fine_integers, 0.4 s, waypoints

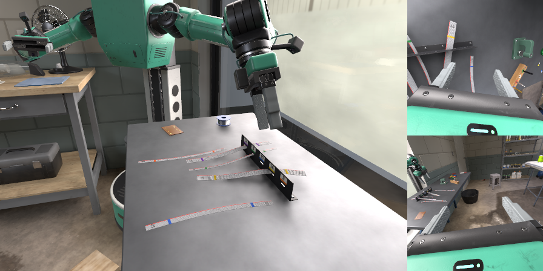R 512 -65 1110, 60 79 -10, 80 -60 9, 110. L 535 800 1000, 23 37 -90, 80 46 39, 80. Camera 983 912 1173, -79 -46 -41, -50 87 -1
51169,-6452,110989,-17503,-9648,-16542,11000,53450,80024,100047,14724,26578,6917,7960

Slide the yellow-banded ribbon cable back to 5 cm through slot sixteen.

done
